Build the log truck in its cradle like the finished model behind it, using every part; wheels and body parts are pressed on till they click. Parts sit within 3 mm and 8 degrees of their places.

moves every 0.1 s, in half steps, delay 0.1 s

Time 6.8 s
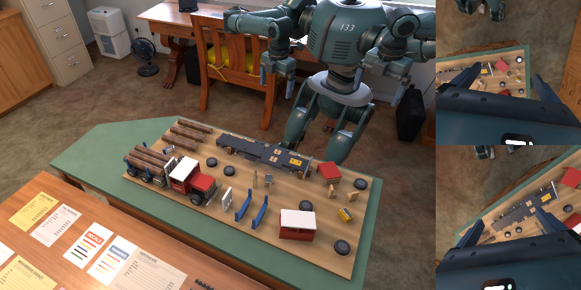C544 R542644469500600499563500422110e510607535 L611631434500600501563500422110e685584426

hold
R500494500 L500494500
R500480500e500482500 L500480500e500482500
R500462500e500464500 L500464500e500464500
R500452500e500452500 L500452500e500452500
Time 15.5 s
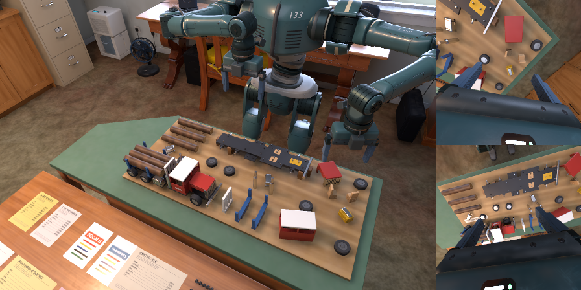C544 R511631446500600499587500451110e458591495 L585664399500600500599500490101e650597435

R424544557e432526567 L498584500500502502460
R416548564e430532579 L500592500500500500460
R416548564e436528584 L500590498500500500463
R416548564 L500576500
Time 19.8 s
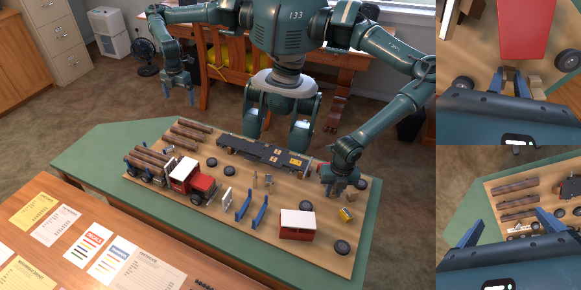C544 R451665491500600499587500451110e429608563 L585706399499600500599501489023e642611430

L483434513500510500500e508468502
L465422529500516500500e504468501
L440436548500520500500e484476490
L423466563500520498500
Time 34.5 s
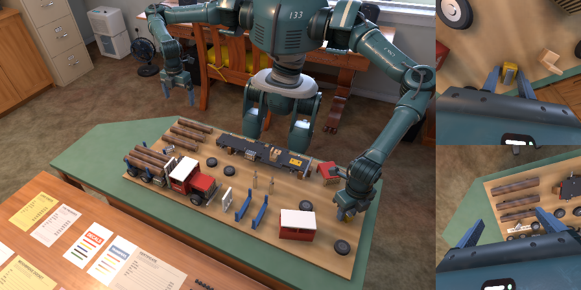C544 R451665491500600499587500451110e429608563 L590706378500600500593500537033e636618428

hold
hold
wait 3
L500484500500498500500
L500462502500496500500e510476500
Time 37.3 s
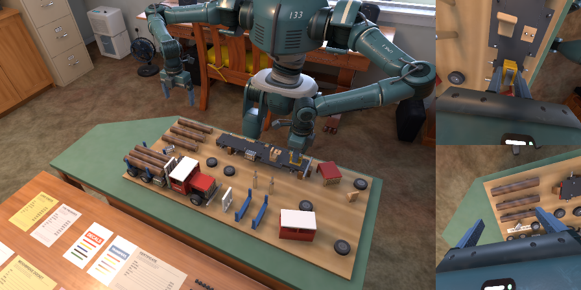C544 R451665491500600499587500451110e429608563 L559692430500600501548499588025e631613425

L500510500
L502512500
L502514500
L500514500
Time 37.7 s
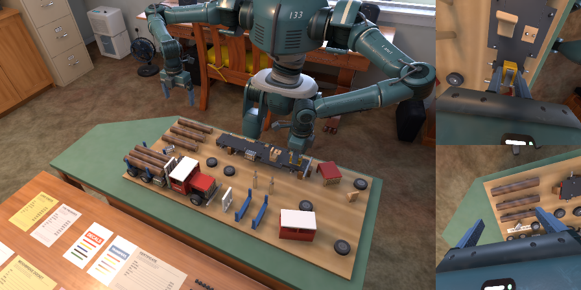C544 R451665491500600499587500451110e429608563 L559694430499600501548499588025e630614425

L500510500
L500504500
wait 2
L500504500500500500510
L500504500500500500506
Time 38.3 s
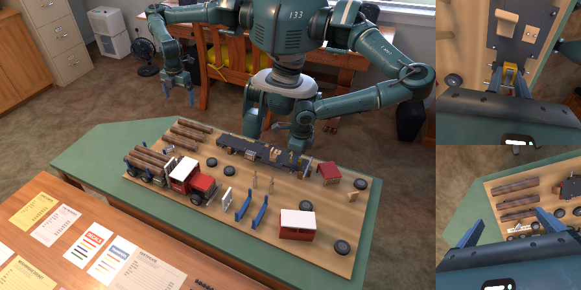C544 R451665491500600499587500451110e429607563 L559695430500600501548499588025e630615425

hold
hold
L500490500
L500474500
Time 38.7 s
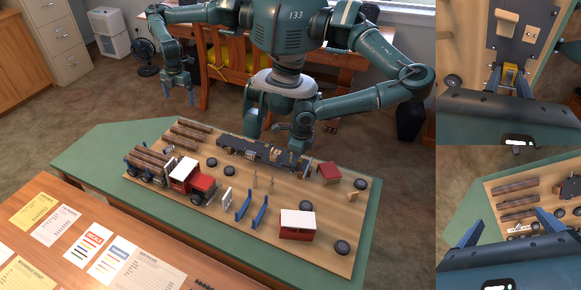C544 R451665491500600499587500451110e429608563 L559696430500600501548499588031e630615425

L506450493500494500500
L518428485500486500500
L538428465500476500510
L566452443500468500500e568470527
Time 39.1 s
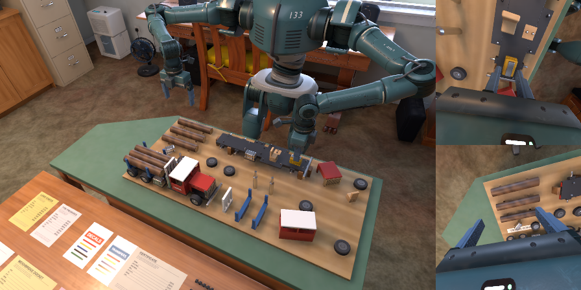C544 R451665491500600499587500451110e429607563 L561686429499600501544499590031e633611426

L588478427500462500500
L595492421500462500500
L593498420500462500500
L593502420500462500500
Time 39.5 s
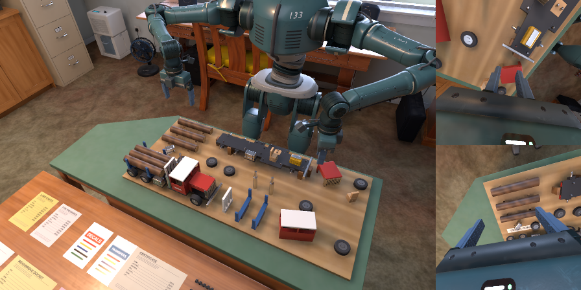C544 R451665491500600499587500451110e429608563 L577679415499600501520499598034e648607433

L588518423500462498500
L581542430500464498500
L561558448498468500500
L533558472498476500500
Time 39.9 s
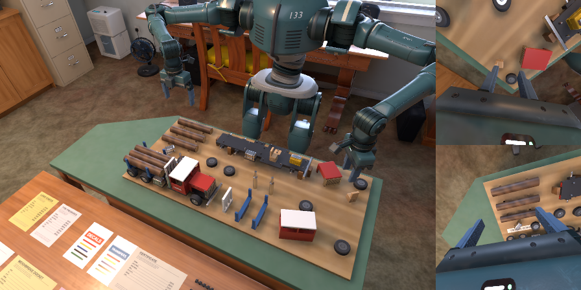C544 R451665491500600499587500451110e429608563 L595683399499600501493499600041e656608439

L510542490498484500500e490504492
L500522498
hold
L500502500500500500500
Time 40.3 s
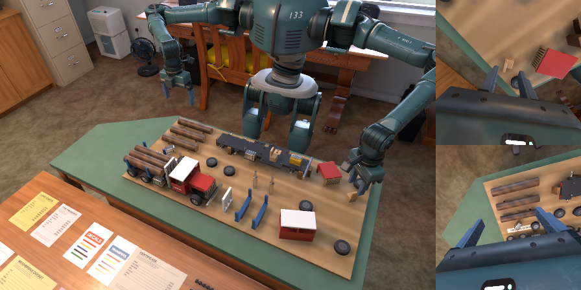C544 R451665491500600499587500451110e429607563 L600692395499600500480500598041e655609438

hold
L500500500
hold
L500504500
L500516500500502500500
L500538500
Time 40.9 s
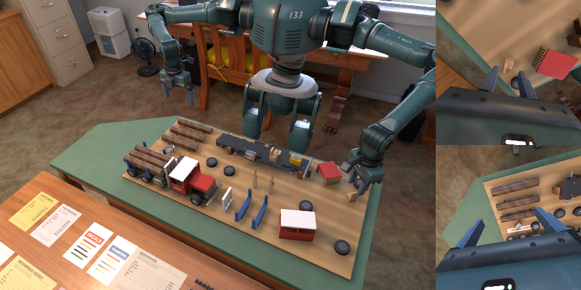C544 R451665491500600499587500451110e429608563 L600693395499600500480500598041e655609438

L498566500
L498568500
L500544502
L500516500
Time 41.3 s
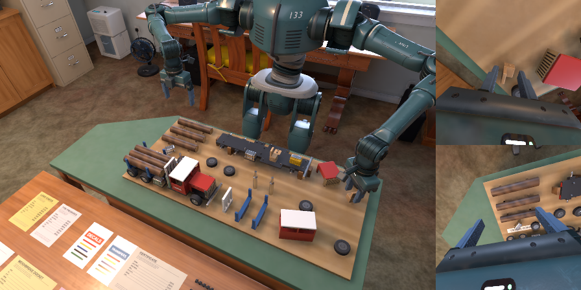C544 R451665491500600499587500451110e429608563 L600704395499600501481499598041e652613436

L500504500
hold
L500500500500500500470
hold
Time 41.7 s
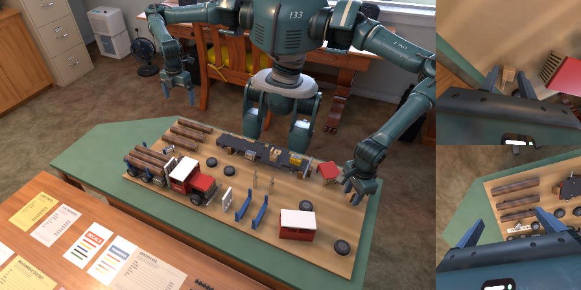C544 R451665491500600499587500451110e429608563 L600706395499600500481499598041e651614436

hold
hold
hold
hold
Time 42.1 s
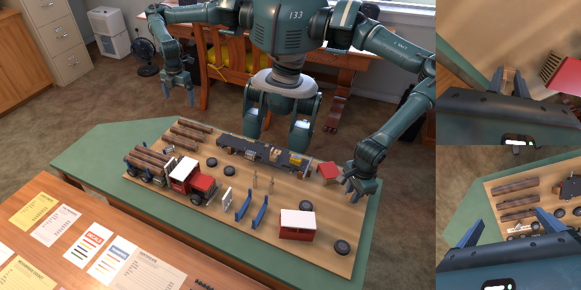C544 R451665491500600499587500451110e429608563 L600706395499600500481499598023e651614436

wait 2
L500482500500502500500
L500460500500510500500
L495426505500538500500
L485402513500568500500
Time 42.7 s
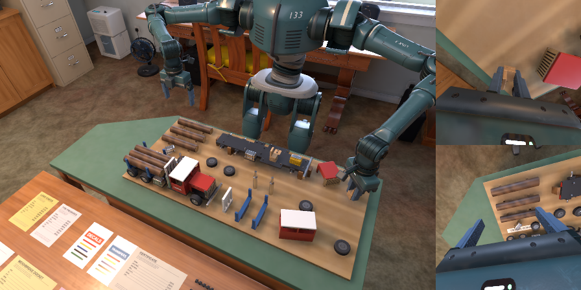C544 R451665491500600499587500451110e429608563 L600701395499600500487500599023e652612436

L466400532500582500500
L446418550502584498500
L426452566502584498500e481486484
L414480575500584498500e463488471
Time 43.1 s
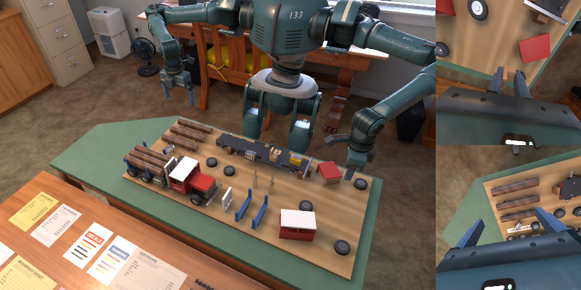C544 R451665491500600499587500451110e429608563 L591682403499600500544500590023e655608438

L411498581500584500500
L409500580502584500500
L411502581502584500500
L409500580500584500500
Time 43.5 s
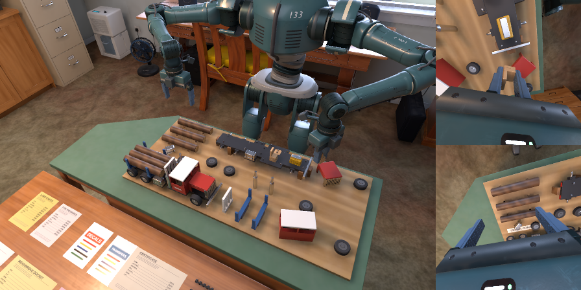C544 R451665491500600499587500451110e429607563 L572680420500600501588500548023e646607432

L409500580500584500500
L411504579502582500500e403500466
L416520576502584502500
L424538567500580502500
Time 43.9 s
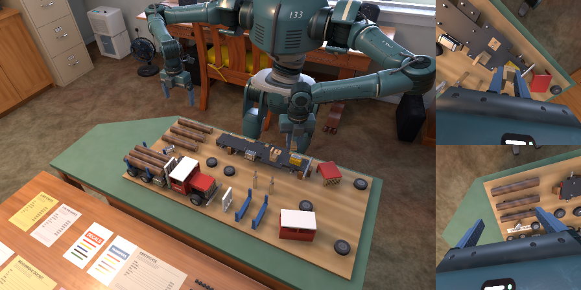C544 R451665491500600499587500451110e429607563 L554681436500600501599500489023e628608424

L451548545500560500500
L479546520500536500500
L497532503502516500500
L500514500
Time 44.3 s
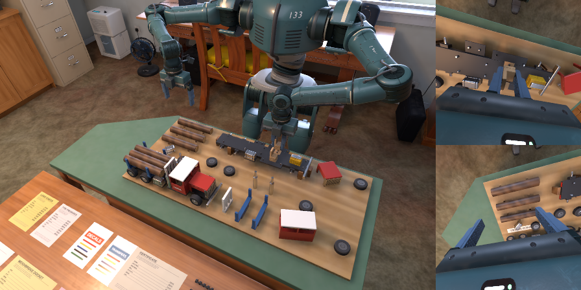C544 R451665491500600499587500451110e429607563 L545690444500600501588500452023e613612421

L500504498
hold
hold
hold
hold
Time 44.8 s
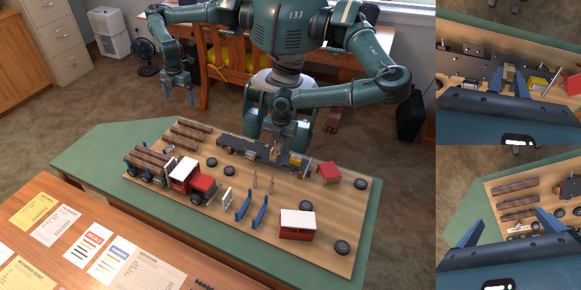C544 R451665491500600499587500451110e429607563 L545691444500600502588501452023e613613422

L502502500
L502506502
L500510500
L498512498
L498514498
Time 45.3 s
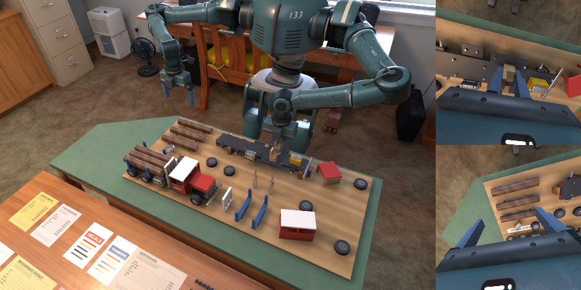C544 R451665491500600499587500451110e429607563 L545693444500600502588501452023e613614422

L500516500
hold
hold
hold
L500502500500500500510
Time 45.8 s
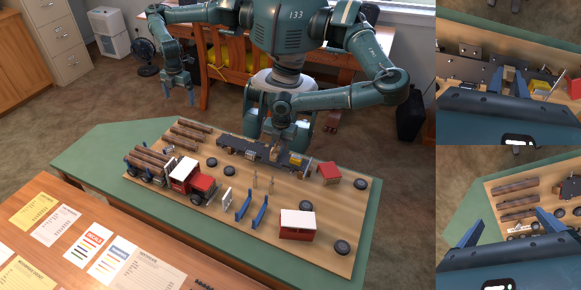C544 R451665491500600499587500451110e429607563 L545695444500600501588501452023e613615422

L500502500500500500506
hold
hold
L500492500
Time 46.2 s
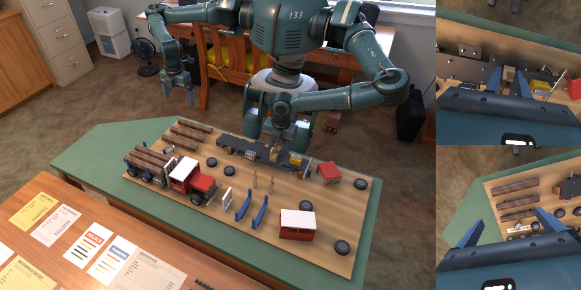C544 R451665491500600499587500451110e429608563 L545695444500600501588501452029e613615422

L500474500
L500454500
L500438500
L502426490500488500500
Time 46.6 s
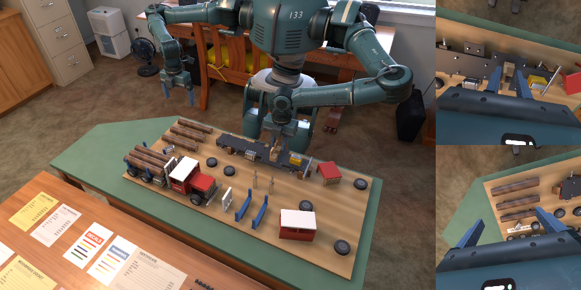C544 R451665491500600499587500451110e429607563 L545689444500600501588501452029e613613422

L502418474502468498500
L504432444505448497540
L505458411507434497540e528478502
L508482389508428500540e526490502
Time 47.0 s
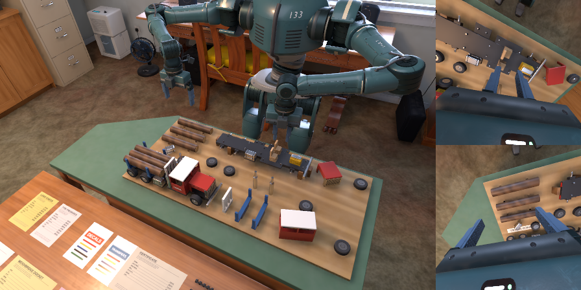C544 R451665491500600499587500451110e429607563 L546674436501600503597500477036e617606422

L510494381508426500535e520498502
L510500381508426502500e510506502
L508500381508426502500e500506500
L508500381507428504500e490504498
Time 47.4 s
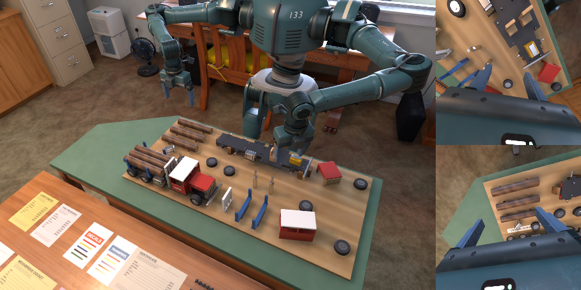C544 R451665491500600499587500451110e429607563 L548672411497600509595500530072e621605422

L508500381505428505500
L510502381505426505500
L510504381505426505500
L506516387503426507500
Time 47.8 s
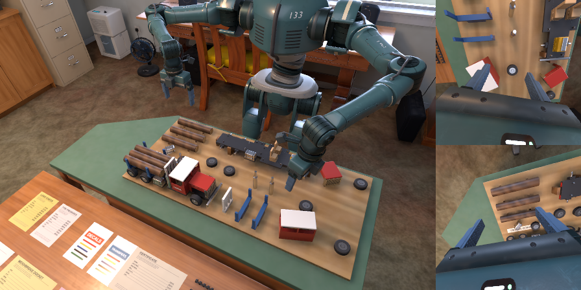C544 R451665491500600499587500451110e429608563 L550673386488599511566499575076e618606422

L504542397503428507500
L505558423501436506500
L501560457499452504500
L500544484500470502500
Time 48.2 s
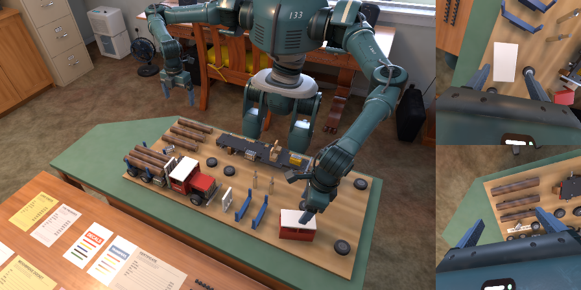C544 R451665491500600499587500451110e429608563 L551681367480598506523499597076e609612421

L498524498500486502500
hold
L500502500498500500500
L500500500
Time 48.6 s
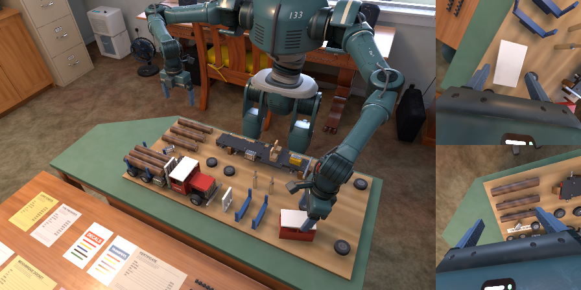C544 R451665491500600499587500451110e429608563 L551686366478598504514499599076e608615421

hold
hold
L498510502
L494522501
L491536502
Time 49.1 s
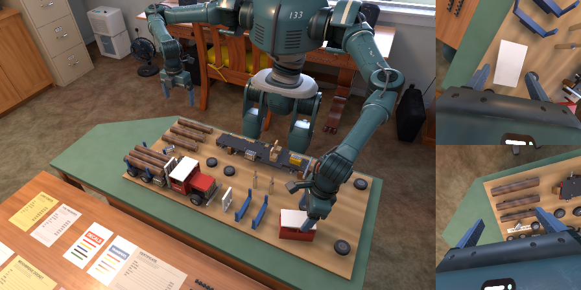C544 R451665491500600499587500451110e429608563 L551686366479598503514500599076e608615421

L489544502
L489546502
L492544500
L494534501
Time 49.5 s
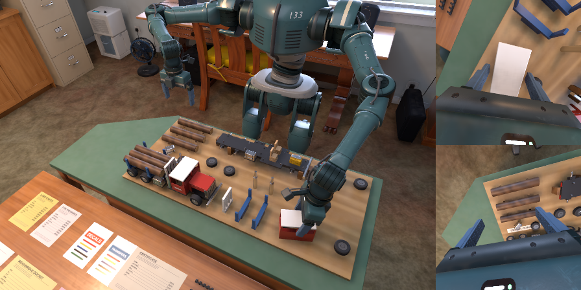C544 R451665491500600499587500451110e429608563 L549695367479598503514500599076e604620422

L496520501
L498508502
hold
hold
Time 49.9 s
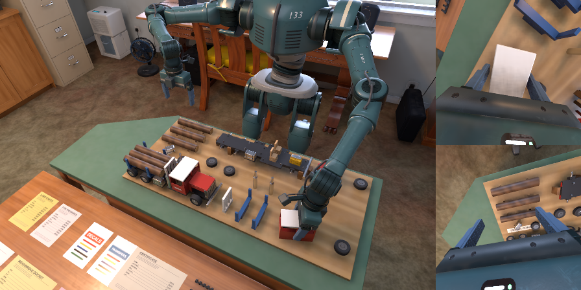C544 R451665491500600499587500451110e429608563 L548700367479598503514500599076e601623423

L500500498500500500470
hold
hold
hold
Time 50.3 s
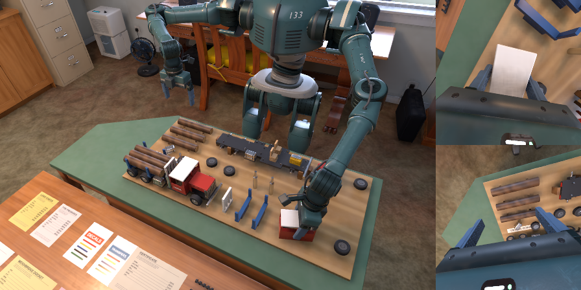C544 R451665491500600499587500451110e429608563 L548700367479598503514500599062e601623423

hold
L500500500
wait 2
L500484500
L500462502500496500500
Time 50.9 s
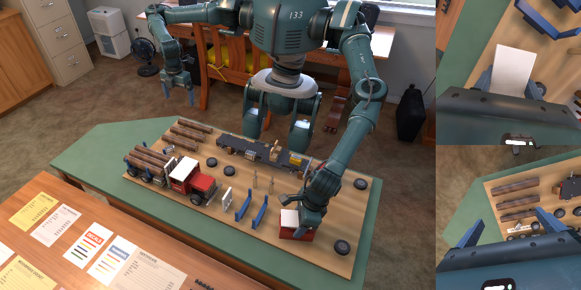C544 R451665491500600499587500451110e429608563 L548700367479598503514500599057e601623423

L501422504500480500500
L499392512500462500500
L499382531500454500500
L499392553500454500500e569430501
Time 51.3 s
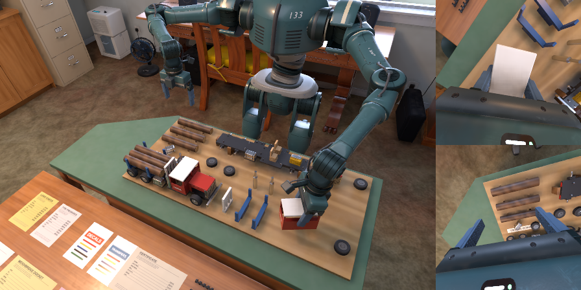C544 R451665491500600499587500451110e429608563 L548682368479598499496500600057e609614421

Re500500500 L498426584500452500500e566442506
L495458607502452500500
L494486622502452500500
L493496625502454500500
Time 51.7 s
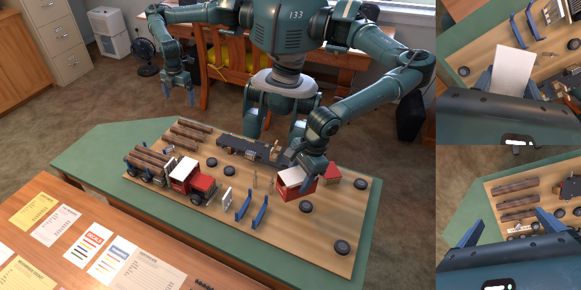C544 R451665491500600499587500451110e429608563 L547668387480598492463500593057e623602423

L492502629502452500500
L493500627502452500500
L493500627502452500500
L493504625502452500500e471492494
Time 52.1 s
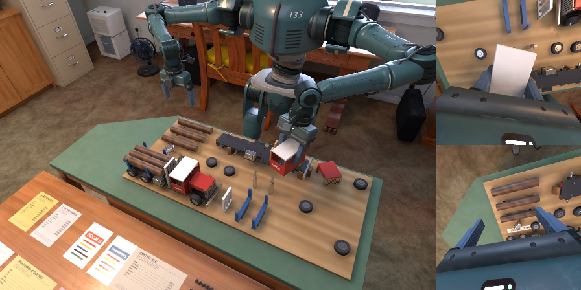C544 R451665491500600499587500451110e429608563 L546668413484598486434499575057e628600424

L494518622502452500500
L495534607502456500500
L498556567502472500500
L499568524
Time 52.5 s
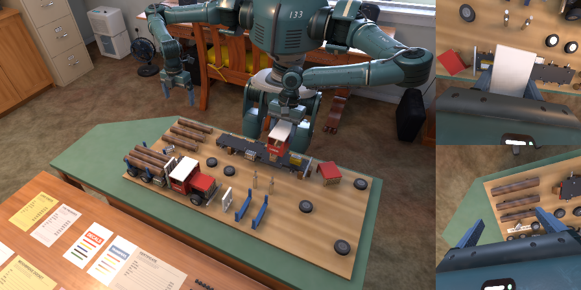C544 R451665491500600499587500451110e429607563 L544673437489598483414499551057e621601422

L499562504
L500542500500498500500e488516499
L500522500
L500510500500500500500
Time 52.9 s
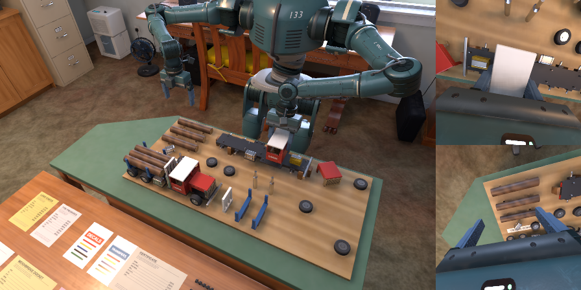C544 R451665491500600499587500451110e429607563 L545684438490598483412499548057e617607422

hold
L500502498
hold
L500500500
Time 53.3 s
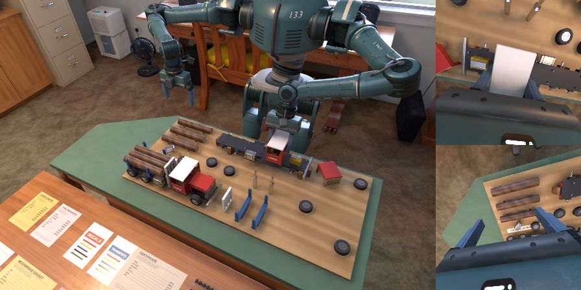C544 R451665491500600499587500451110e429607563 L544685438489598483413499548057e617608422

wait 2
L500502498
L500504498
L500508498
L500510500
L500514502
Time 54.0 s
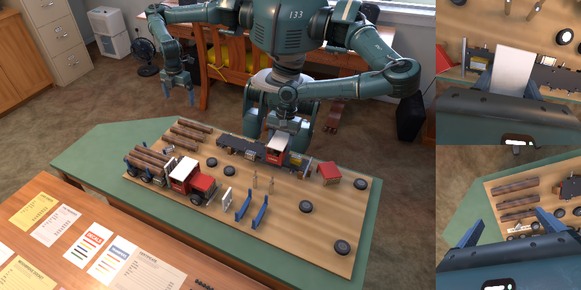C544 R451665491500600499587500451110e429607563 L545686438489598483413499548057e617608422

L500514500
L500510500
hold
hold
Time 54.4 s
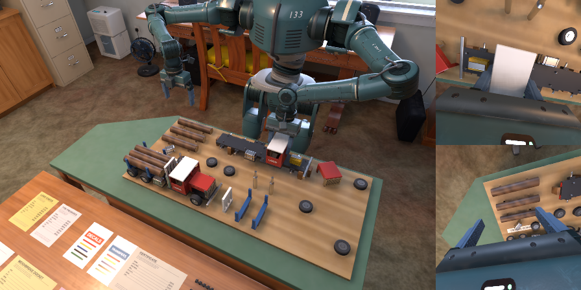C544 R451665491500600499587500451110e429607563 L545688438490598483412499548057e616609422

L500522500
L500536500
L500538500
L500538502
hold
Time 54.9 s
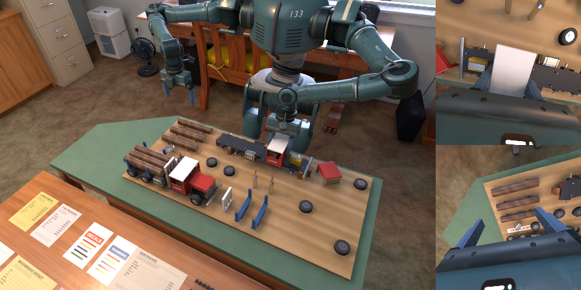C544 R451665491500600499587500451110e429607563 L545688438489598482412499548057e616610422

hold
L500516502
L500498502
L500494502
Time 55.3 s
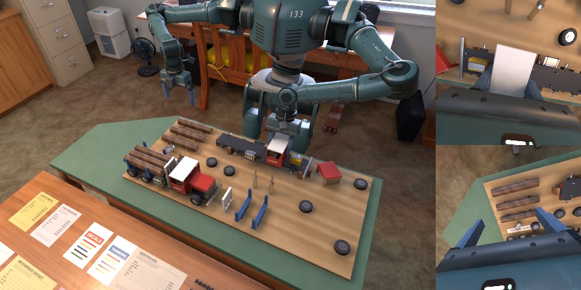C544 R451665491500600499587500451110e429608563 L545688438489598482412499548057e616610422

L500492502
hold
hold
hold
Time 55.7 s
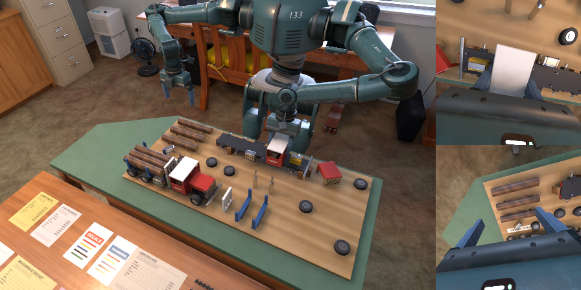C544 R451665491500600499587500451110e429608563 L545688438490598483412500548057e616610422

L500494500500500500510
L500496500500500502507
hold
hold
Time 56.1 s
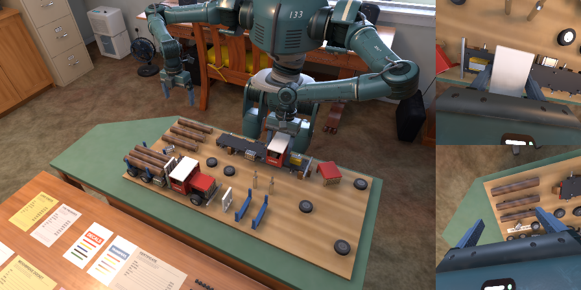C544 R451665491500600499587500451110e429607563 L544687438489598482412499548064e616609422

L502498500
L501484504
L503466507
L506448510e506466499
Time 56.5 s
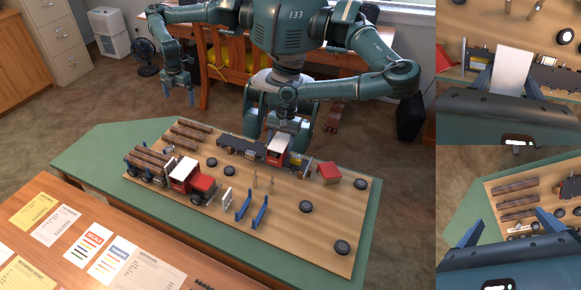C544 R451665491500600499587500451110e429607563 L545685438489598483412499548064e617609422

L513436507500498498500
L535440489505488497500
L563452467507476497511
L587474449509470496500
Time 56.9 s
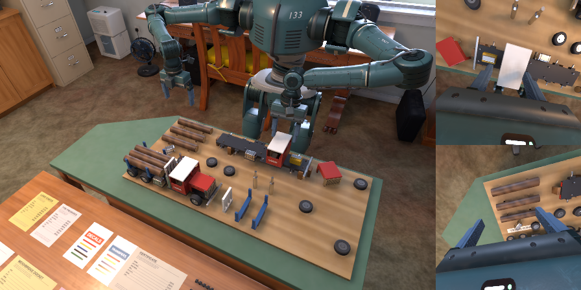C544 R451665491500600499587500451110e429608563 L550673438491598484410499543064e622602422

L599490442509468496500
L602500438511468496500e605498545
L601504440511466496500
L596522443511466496500
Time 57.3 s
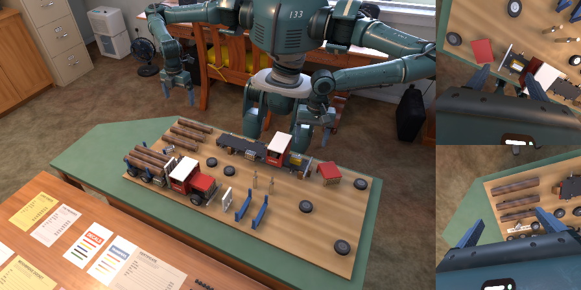C544 R451665491500600499587500451110e429607563 L570670426497599490402499521075e643601430

L587544447511466498500
L564574461511468498500
L540594476510470500500
L519586488506474499500
